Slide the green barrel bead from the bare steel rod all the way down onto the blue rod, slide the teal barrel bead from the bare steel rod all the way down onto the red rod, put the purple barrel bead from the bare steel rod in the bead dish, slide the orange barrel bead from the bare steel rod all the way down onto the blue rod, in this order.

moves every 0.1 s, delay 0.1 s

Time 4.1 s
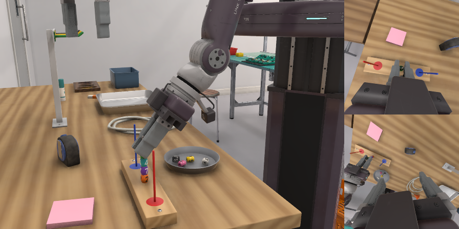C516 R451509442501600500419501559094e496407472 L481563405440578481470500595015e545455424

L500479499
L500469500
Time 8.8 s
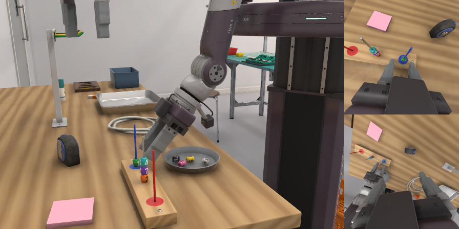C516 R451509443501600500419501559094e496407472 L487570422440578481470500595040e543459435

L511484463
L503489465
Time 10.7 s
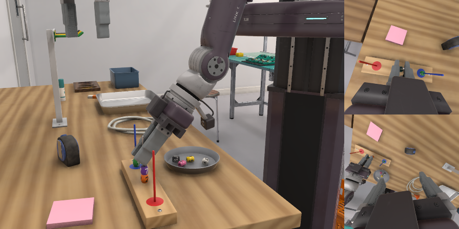C516 R451509442501600500419501559094e496407472 L481564405440578481470500595015e545455424

L501454500
L501462500
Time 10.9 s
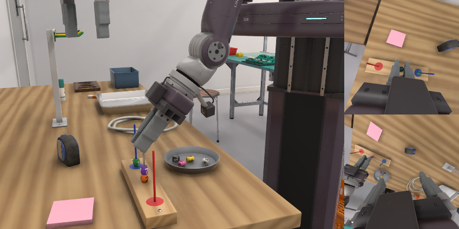C516 R451509442501600500419501559094e496407472 L481552405440578481470500595015e547446424

L502476499
L504487490
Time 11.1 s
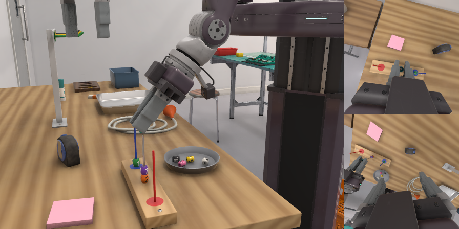C516 R451509443501600500419501559094e496407472 L481547405440578481470500595015e548441425

L508495478
L513499464
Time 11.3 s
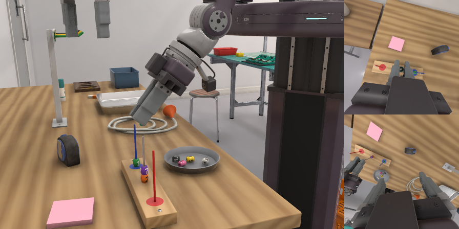C516 R451509443501600500419501559094e496407472 L482546401440578481470500595015e549440422

L515502456
L513507466
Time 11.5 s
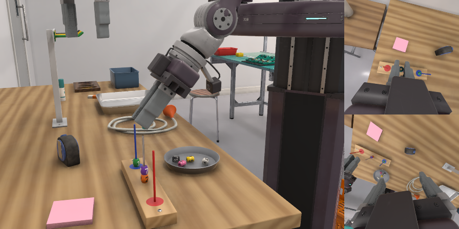C516 R451509442501600500419501559094e496407472 L484546394440578481470500595015e551441415

L508512481
L503508493
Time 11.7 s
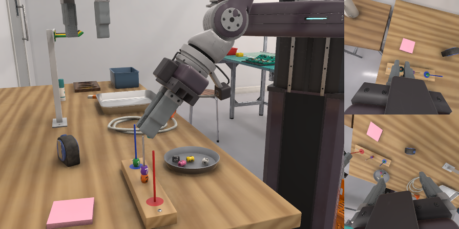C516 R451509442501600500419501559094e496407472 L486549387440578482470499595015e552443412

hold
hold
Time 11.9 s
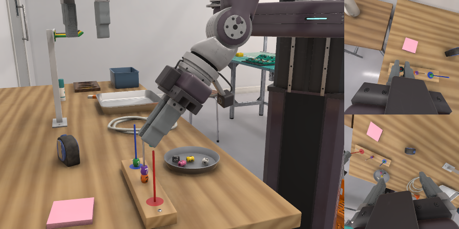C516 R451509442501600500419501559094e496407472 L486550386440578481470500595015e552444412

L502499500
hold
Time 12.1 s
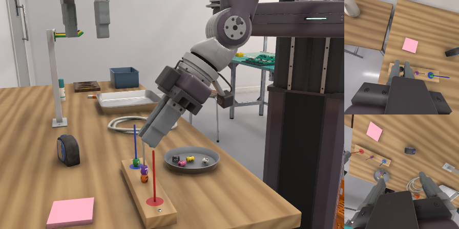C516 R451509443501600500419501559094e496407472 L487550386440578481470500595015e552444412

L502502500
L502505501
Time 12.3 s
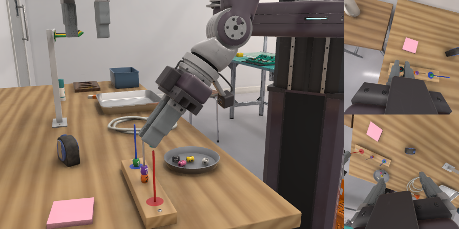C516 R451509442501600500419501559094e496407472 L487551386440578481470500595015e552445412

L502506501
L502506501
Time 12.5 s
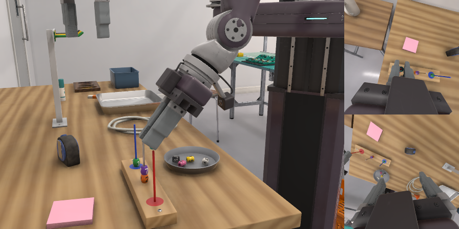C516 R451509442501600500419501559094e496407472 L487552386440578481470500595015e551446411

L502508500
L502512500
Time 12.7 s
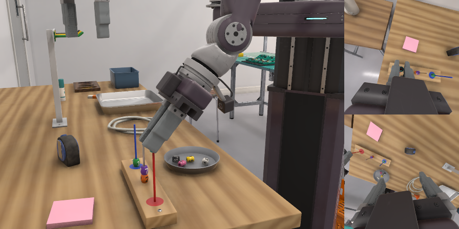C516 R451509443501600500419501559094e496407472 L487553386440578481470500595015e551447411

L502519500
L502525500
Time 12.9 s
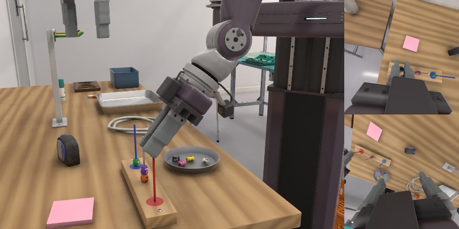C516 R451509443501600500419501559094e496407472 L487558386440578481470500595015e550451411

L502531500
L502533500
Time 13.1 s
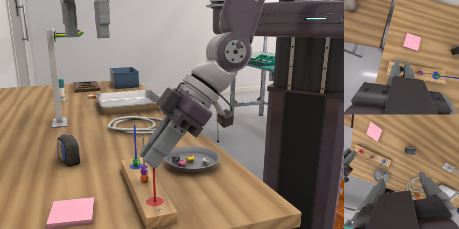C516 R451509442501600500419501559094e496407472 L487563386440578481470499595015e549457410

L502532500
L502528500
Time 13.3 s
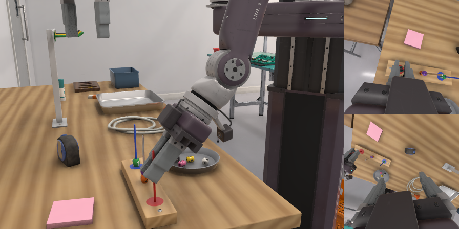C516 R451509442501600500419501559094e496407472 L487570386440578482470499595015e549464410

L502518500
L502507500
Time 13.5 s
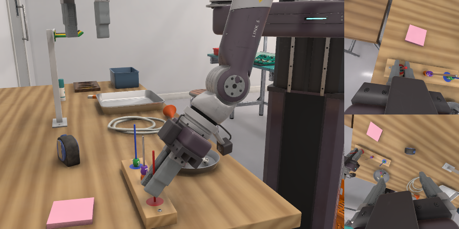C516 R451509442501600500419501559094e496407472 L487576386440578481470499595015e549469410

L502501500
hold
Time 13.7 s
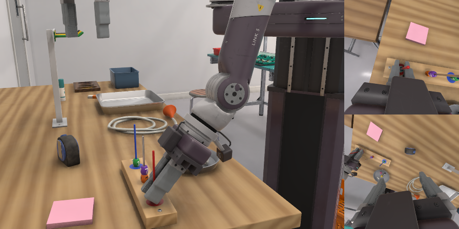C516 R451509442501600500419501559094e496407472 L487577386440578481470500595015e549469410

hold
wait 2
L502499500500500500525
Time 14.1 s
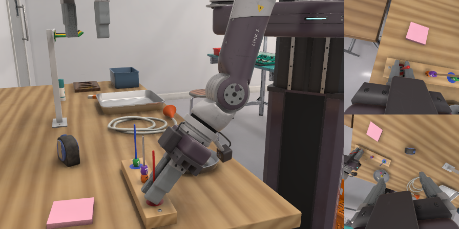C516 R451509442501600500419501559094e496407472 L487577386440578481470500595015e549469410

hold
hold
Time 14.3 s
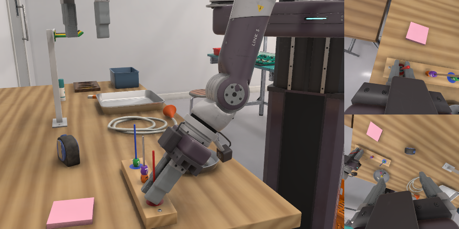C516 R451509442501600500419501559094e496407472 L487577386440578481470500595040e549469410

hold
L505497502
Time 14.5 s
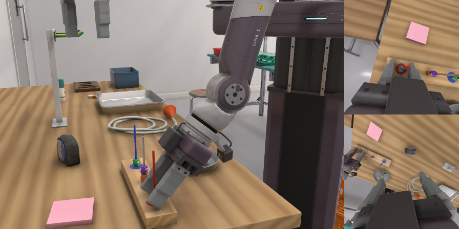C516 R451509442501600500419501559094e496407472 L487577386440578481470500595040e549469410

L512494504
L519490509
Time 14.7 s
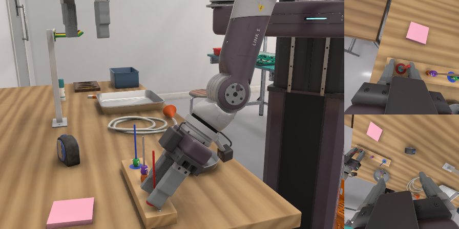C516 R451509442501600500419501559094e496407472 L489576387440578481470500595040e549467410

L523486516
L516485525
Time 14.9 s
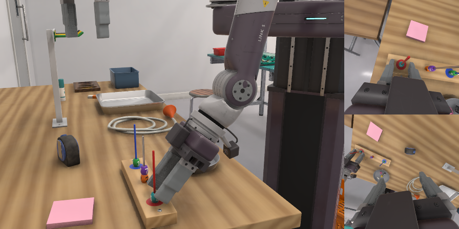C516 R451509442501600500419501559094e496407472 L494573390440578481470500595040e550463411

L503487534
L492491537
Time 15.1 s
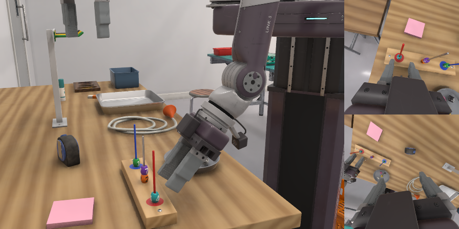C516 R452509442501600500419501559094e496407472 L496571394440578481470500595040e549459415

L485494534
L479499523
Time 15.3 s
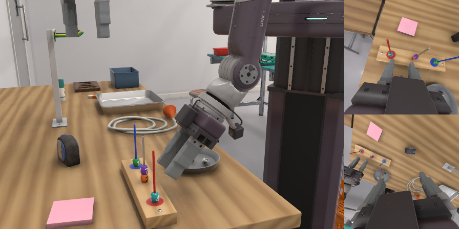C516 R451509443501600500419501559094e496407472 L492569404440578481469500595040e547458421

L474504508
L476507499
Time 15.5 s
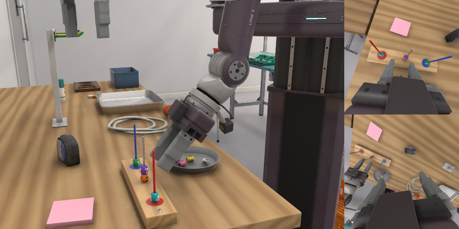C516 R451509443501600500419501559094e496407472 L488570406440578481470500595040e545461424

L483505496
L491502497
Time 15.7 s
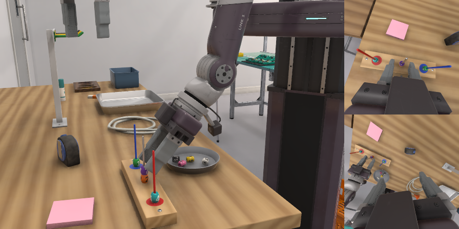C516 R451509442501600500419501559094e496407472 L482572405440578481470500595040e544464424

hold
L501500500
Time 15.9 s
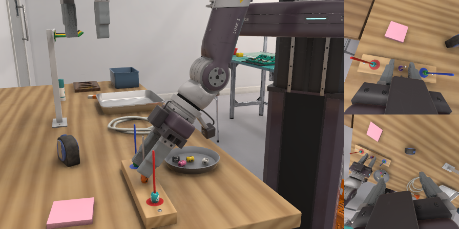C516 R451509442501600500419501559094e496407472 L481572405440578481470500595040e544464424

hold
hold
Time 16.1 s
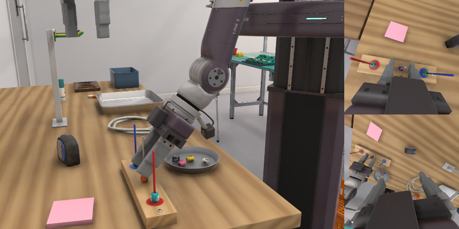C516 R451509443501600500419501559094e496407472 L481572405440578481470500595040e544464424

L501499500500500501460
hold
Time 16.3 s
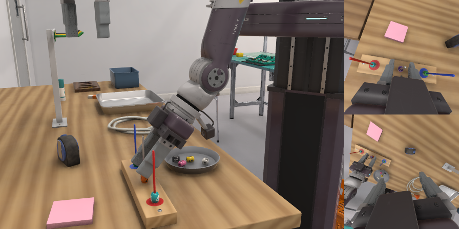C516 R451509442501600500419501559094e496407472 L481572405440578481470500595040e544464424

hold
hold
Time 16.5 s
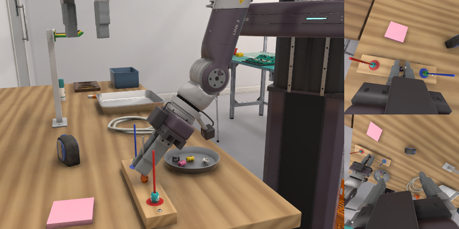C516 R451509442501600500419501559094e496407472 L481572405440578481470500595015e544465424

L501493500
L501484500
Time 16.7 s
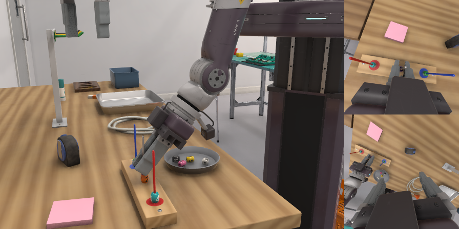C516 R451509442501600500419501559094e496407472 L481571405440577481470500595015e544464424

L502474500
L501465500
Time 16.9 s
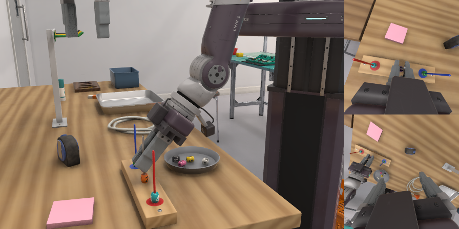C516 R451509442501600500419501559094e496407472 L481568405440577481470500595015e545459424

L501460500
L501459500
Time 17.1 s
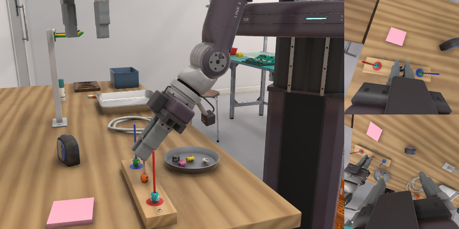C516 R451509442501600500419501559094e496407472 L481560405439577481470499595015e546451424

L501464500
L500474500
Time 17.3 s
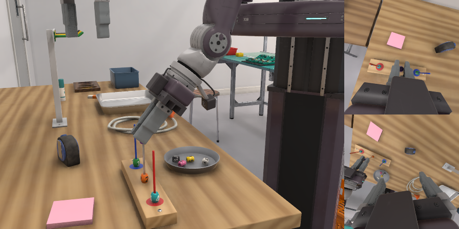C516 R451509442501600500419501559094e496407472 L481550405439577481470500595015e548444425

L504484503
L511493509
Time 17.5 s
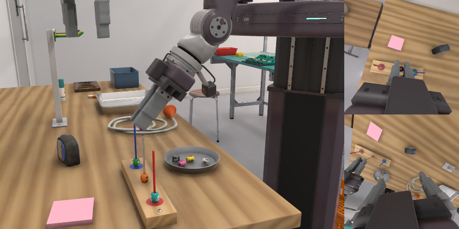C516 R451509442501600500419501559094e496407472 L481547405439577481470500595015e549441425

L520501518
L529508527
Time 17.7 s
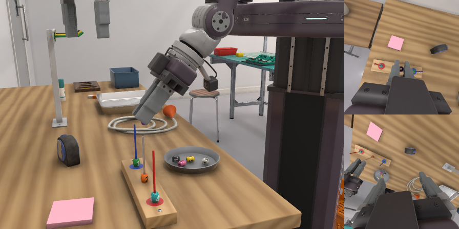C516 R451509442501600500419501559094e496407472 L484546408440577481470500595015e550439427

L534516531
L534523532
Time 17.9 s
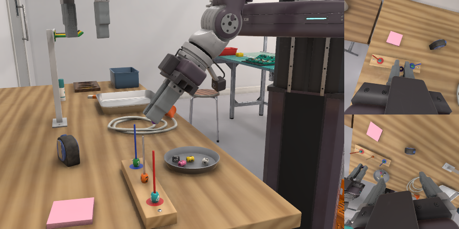C516 R451509442501600500419501559094e496407472 L491549414440577481470500595015e550440431

L533527531
L532528530
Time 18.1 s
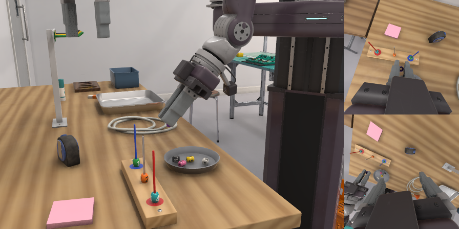C516 R451509443501600500419501559094e496407472 L499556422440577481470500595015e549443435

L530532527
L524538521
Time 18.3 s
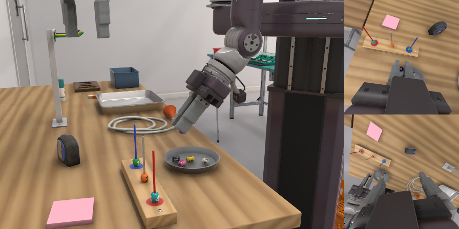C516 R451509442501600500419501559094e496407472 L506562428440577481469500595015e549449439

L516537514
L508529506
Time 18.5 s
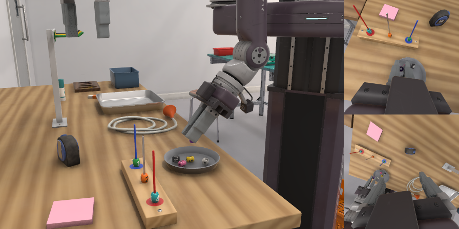C516 R451509443501600500419501559094e496407472 L509569430440578481470500595015e548457442

L503518501
L501507500
